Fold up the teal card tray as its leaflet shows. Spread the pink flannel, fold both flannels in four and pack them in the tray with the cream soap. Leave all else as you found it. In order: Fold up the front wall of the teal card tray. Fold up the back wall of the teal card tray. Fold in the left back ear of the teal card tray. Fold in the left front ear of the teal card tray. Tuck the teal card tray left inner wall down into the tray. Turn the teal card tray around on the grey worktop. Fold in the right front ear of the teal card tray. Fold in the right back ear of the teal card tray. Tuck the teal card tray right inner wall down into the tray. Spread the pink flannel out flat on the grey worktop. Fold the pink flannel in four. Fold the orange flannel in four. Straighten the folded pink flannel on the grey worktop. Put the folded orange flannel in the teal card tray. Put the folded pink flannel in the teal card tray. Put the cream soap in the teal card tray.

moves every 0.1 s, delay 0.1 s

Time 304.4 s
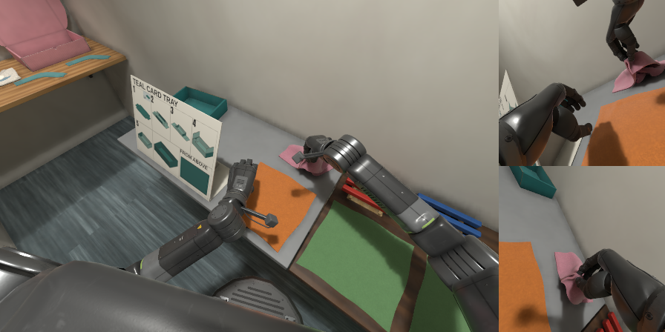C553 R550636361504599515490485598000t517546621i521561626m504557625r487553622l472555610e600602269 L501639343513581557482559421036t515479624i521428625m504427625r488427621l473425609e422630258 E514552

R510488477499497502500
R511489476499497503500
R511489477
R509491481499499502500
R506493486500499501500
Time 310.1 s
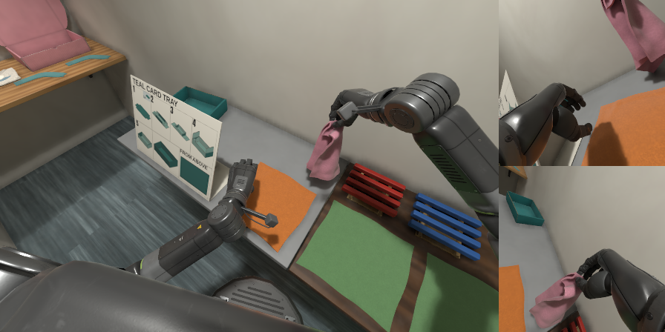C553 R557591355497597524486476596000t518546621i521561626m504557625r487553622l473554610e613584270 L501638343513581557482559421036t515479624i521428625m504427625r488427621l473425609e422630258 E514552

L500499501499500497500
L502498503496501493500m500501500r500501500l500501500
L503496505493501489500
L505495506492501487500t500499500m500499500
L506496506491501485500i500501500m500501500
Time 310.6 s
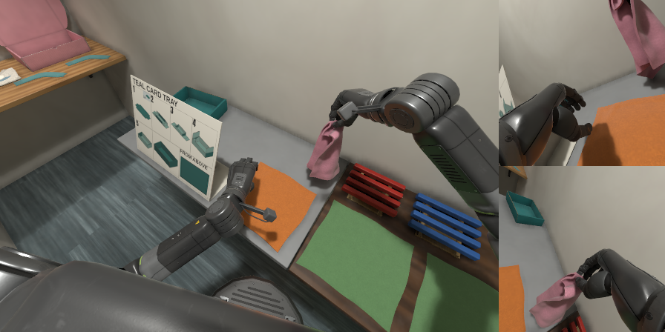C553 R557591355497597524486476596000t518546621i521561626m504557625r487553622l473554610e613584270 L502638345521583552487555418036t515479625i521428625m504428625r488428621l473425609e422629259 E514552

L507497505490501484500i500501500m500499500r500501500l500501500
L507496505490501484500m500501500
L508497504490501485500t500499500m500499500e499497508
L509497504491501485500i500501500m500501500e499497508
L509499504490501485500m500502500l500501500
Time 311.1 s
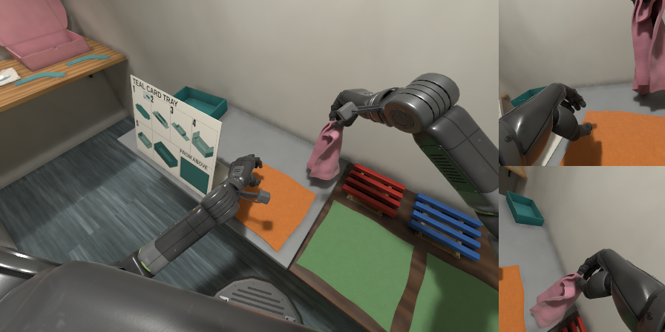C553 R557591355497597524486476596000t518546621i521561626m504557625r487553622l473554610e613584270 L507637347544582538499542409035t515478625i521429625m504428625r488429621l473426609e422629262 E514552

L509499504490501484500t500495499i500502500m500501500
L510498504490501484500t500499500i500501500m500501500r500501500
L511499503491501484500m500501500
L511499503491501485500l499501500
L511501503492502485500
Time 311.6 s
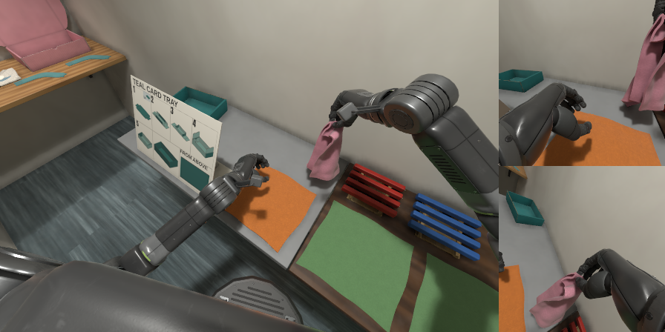C553 R557591355497597524486476596000t518546621i521561626m504557625r487553622l473554610e613584270 L513636348565572524506527404031t515476624i521430625m504430625r488429621l473427609e423629265 E514552

L512501502493504484500t500499500i500501500m500501500r500501500
L513502501494505483500l500501500
L513501501495505483500m500501500
L515502500495505483500
L516503499496505483500t500499500i500501500m500501500r500501500l500501500
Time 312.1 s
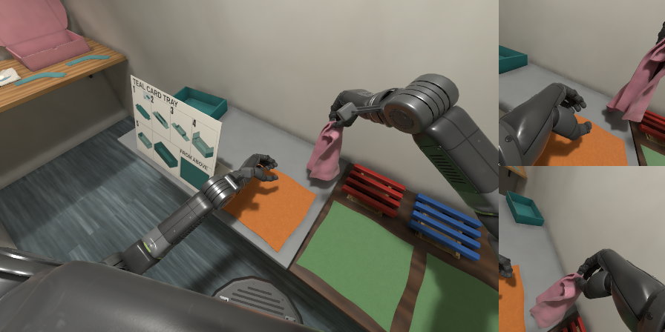C553 R557591355497597524486476596000t518546621i521561626m504557625r487553622l473554610e613584270 L520637349584554512505514401029t515475624i521431625m504431625r488430621l472428609e423628267 E514552

L518503499496506483500t500496499i500502500
L518503499496505484500t500499500i500501500m500501500l500501500
L519503498495505484500t500496499i500502499r500501500l500501500
L521504496495505483500t500501500i500501500m500501500l500501500
L522505496495506483500t500497500i500502500
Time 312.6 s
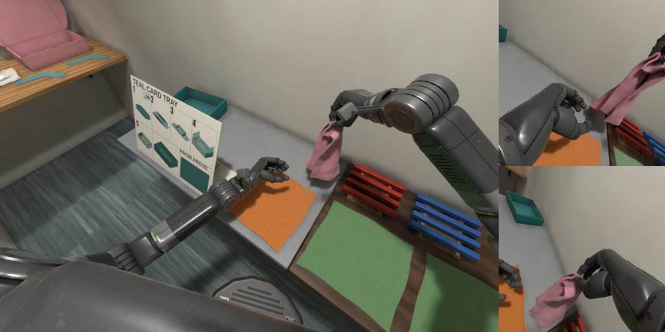C553 R557591355497597524486476596000t518546621i521561626m504557625r487553622l473554610e613584270 L530638348596529501499506400025t515472624i521433625m504432625r488432621l472429609e423627272 E514552

L521505497495506484500t500501501i500500501r500501500l500501500
L517504498496504487500t500497500i500501500
L512503498497503490500t500502500i500499500
L507501497
Lt500502500
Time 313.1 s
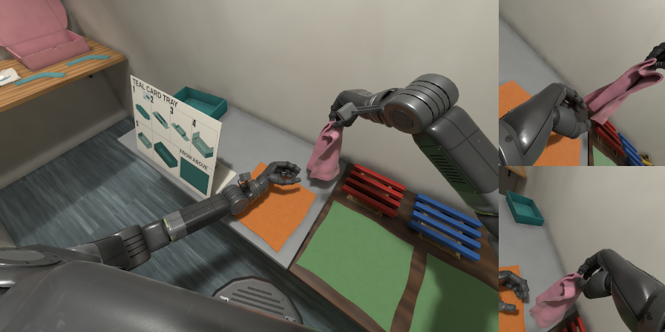C553 R557591355497597524486476596000t518546621i521561626m504557625r487553622l473554610e613584270 L539639347600506492492500400024t515472624i521434625m504433625r488433621l472430609e426624282 E514552

hold
L499499499500500500500
hold
hold
hold
R499499499
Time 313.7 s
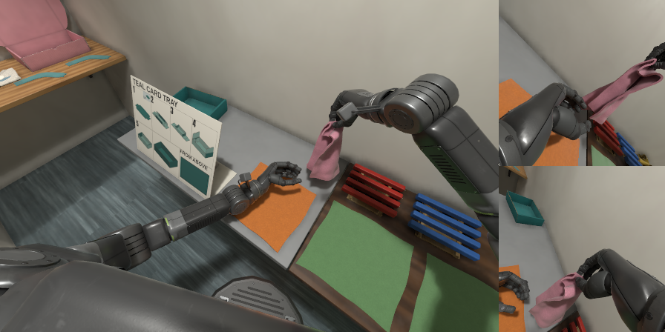C553 R557591355497597524486476596000t518546621i521561626m504557625r487553622l473554610e613584270 L539639346600505492492500400025t515473624i521433625m504433625r488433621l472430609e426624283 E514552

L501499499
L504499499
L509499498
L512499498
L515500497
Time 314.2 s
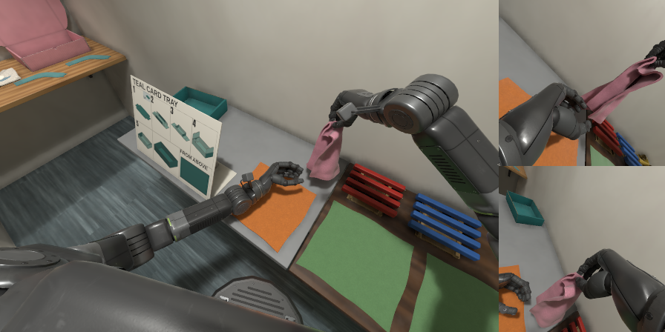C553 R557591355497597524486476596000t518546621i521561626m504557625r487553622l473554610e613584270 L541639346600505492492500400025t515473624i521433625m504433625r488433621l472430609e428624283 E514552

L515500498
L515499497
L515499498
L514499497
L511499498
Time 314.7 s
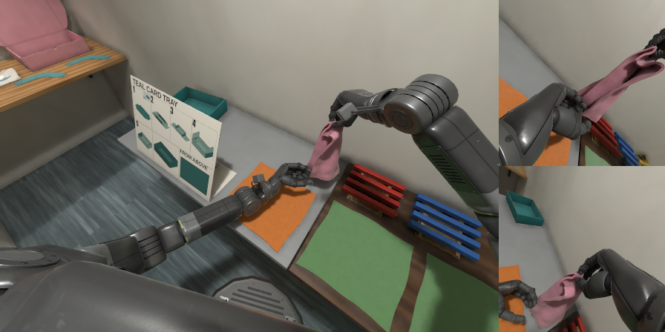C553 R557591355497597524486476596000t518546621i521561626m504557625r487553622l473554610e613584270 L549640345600505492492500400025t515473624i521433625m504433625r488433621l472430609e435626282 E514552

L506500498
hold
L500499499
hold
Lt500496500i500504500m500504500r500504500l500504500
hold
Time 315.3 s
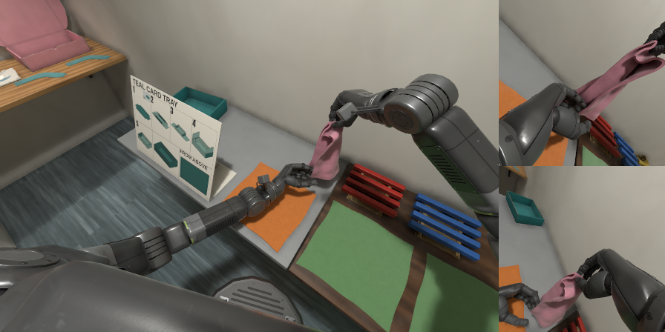C553 R557591355496597524486476596000t518546621i521561626m504557625r487553622l473554610e613584270 L551640345600506492492500400025t515473624i521433625m504433625r488433621l472430609e438626282 E514552

Lt500499500i500501500m500501500r500504500l500504500
Lt501492498i500504499m500501500r500505500l500505500
Lt500499500i500501500m500501500r500500501l500501500
Lt500494498i500504499r500503500l500504500
Lt501488496i500507498m500504499r500503500
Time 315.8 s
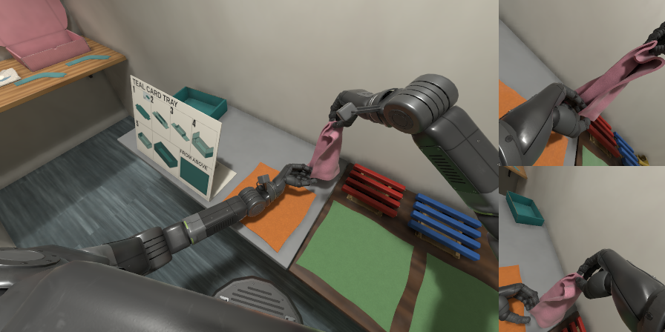C553 R557591355496597524486476596000t518546621i521561626m504557625r487553622l473554610e613584270 L551640345600506492492500400015t516466623i521438625m504436625r488439621l472437609e438626282 E514552

Lt500502501i500499500m500501500r500499500l500498500
Lt500499500i500501500r500502500l500501500
Lt501488496i500506498m500504499r500502500l500502500
Lt503473487i499515494m500508497l500504500
Lt503474488i499514495m500508497r500502500
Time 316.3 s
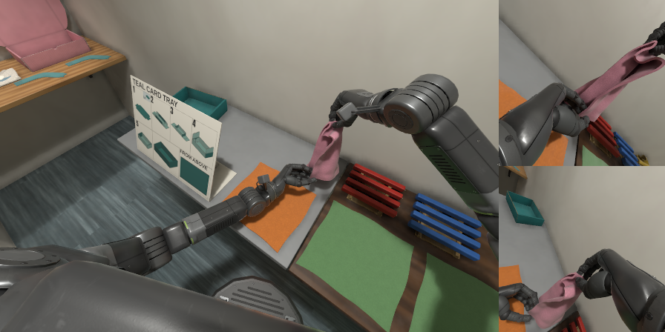C553 R557591355496597524486476596000t518546621i521561626m504557625r487553622l473554610e613584270 L551640345600506492492500400010t516463623i521440624m504438625r488440622l472438609e438626282 E514552

Lt499508503i500496502m500498502r500499500l500499500
Lt501495499i500503500m500500501r500501500l500501500
Lt502483493i500511497m500505499r500503500l500503500
Lt502481492i500512496
Lt503475488i499515494m500508497r500503500l500503500
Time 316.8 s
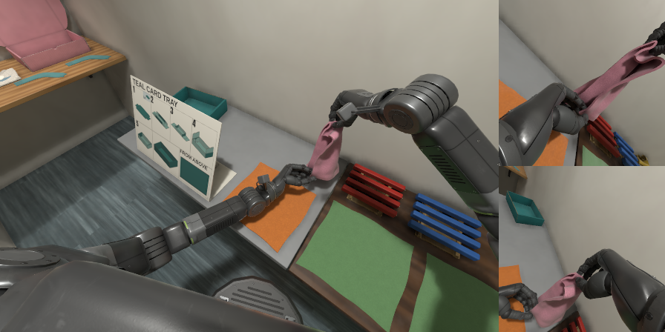C553 R557591355496597524486476596000t518546621i521561626m504557625r487553622l473554610e613584270 L551640345600506492492500400001t516458622i521442625m504442625r488443622l472441609e438626282 E514552

Lt503474487i499517493m501508497
Lr500502500
Lt504475486i500519492m501506497l500502500
Li499520492r500502500
Lm500503499l500502500
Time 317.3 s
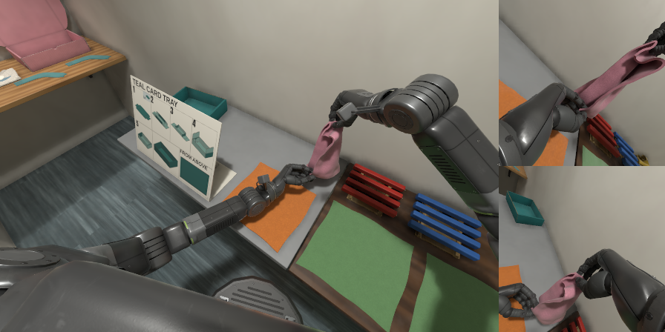C553 R557591355496597524486476596000t518546621i521561626m504557625r487553622l473554610e613584270 L551640345600506492492500400000t515452621i522440626m505449622r488447622l473444609e438626282 E514552

Lt504478488
Lr500501500
Lt504477488i498521492
Lm500504498r500501500l500501500
Lt504477487
Lr500501500
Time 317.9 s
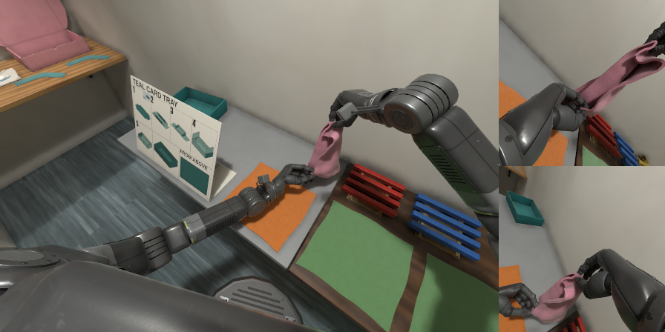C553 R557591355496597524486476596000t518546621i521561626m504557625r487553622l473554610e613584270 L551640345600506492492500400000t516449620i525442626m504449623r488449622l473446609e438626282 E514552

Ll500501500
hold
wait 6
L496497498500500502500
R500499498 L492495497501501504500
R501499497 L488492496501501507500
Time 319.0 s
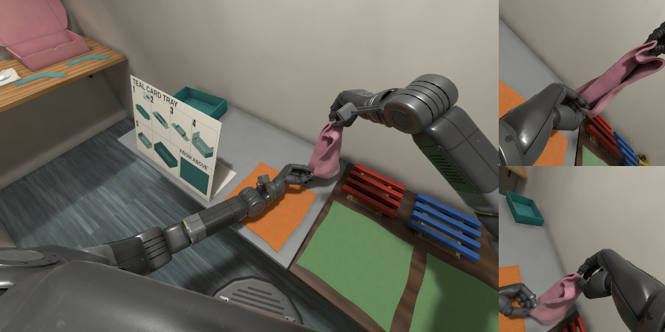C553 R557591355496597524486476596000t518546621i521561626m504557625r487553622l473554610e613584270 L551640345599506492492500400000t516448620i526444625m504449623r488450622l473448609e438626282 E514552

R501499497500499500500 L485490496501501509500
R501499497 L485489496501501511500
R502499497 L486489497502502511500
R502500497 L488488499502502511500
R502500498500499500500 L489489501501502511500e489495508
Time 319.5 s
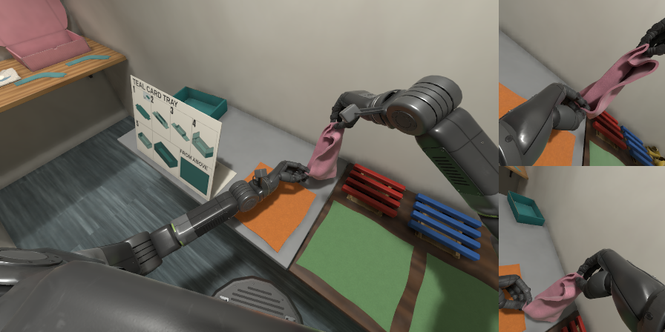C553 R558592354496597524485476596000t518546621i521561626m504557625r487553622l473554610e614584269 L545636344597522490490500400000t516448619i526444625m504449623r488450622l473448609e432627279 E514552

R501500498 L491488503502501512500e493494511
R502499498500499500500 L493487505503501513500
R502499497 L494486506504500514500
R502500497500499500500 L494486506504500515500
R502500497 L495486505504500515500
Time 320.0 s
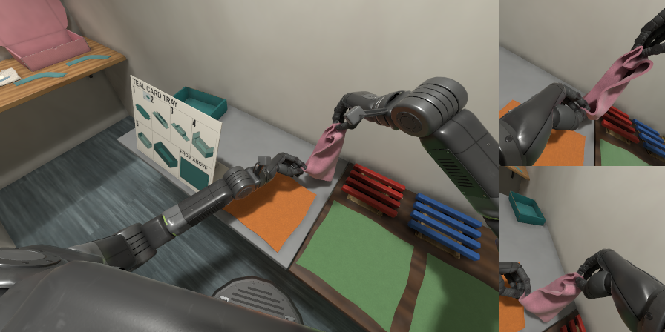C553 R560592353496597524484476596000t518546621i521561626m504557625r487553622l473554610e615584267 L541632345591540490488501401000t516447619i526444625m504449623r488450622l473448609e429624284 E514552

R502500497 L495486505504501514500
R502499497500499500500 L496485506504501514500
R501500497 L495485507503501514500
R501499497 L496484507504500515500
R501500497500499500500 L495485507504500515500
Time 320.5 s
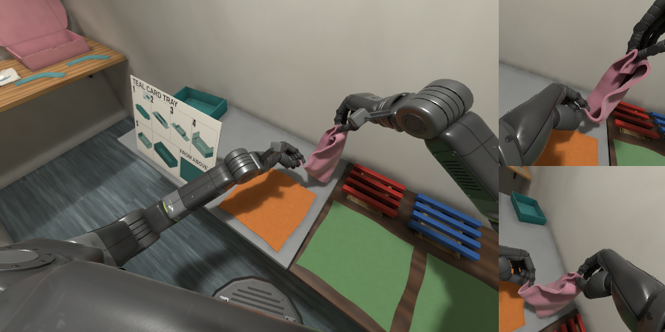C553 R561592352495597523482476596000t518546621i521561626m504557625r487553622l473554610e616584265 L538626349577563493487505401000t516447619i526444625m504449623r488450622l473448609e430620292 E514552

R502499498 L495484507504501514500
R502500497 L495483509504502514500
R502499497501499500500 L495483510505502513500
R501499497 L495482512506502513500
R501499498 L495482513507503513500t504482489
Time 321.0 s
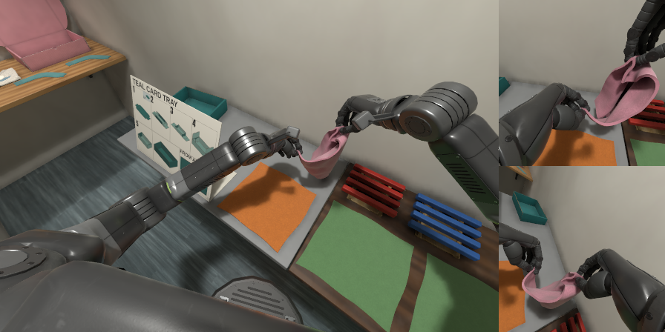C553 R562593351495597524481476595000t518546621i521561626m504557625r487553622l473554610e617584264 L535619353560580497484508402000t515447619i526444625m504449623r488450622l473448609e433612303 E514552

R501499497500499500500 L495480514507503513500
R502500497 L495479515506503513500
R502499497 L495479515506502513500
R501500497500499500500 L495480515506502514500
R501499497 L495480514506503513500e507475519
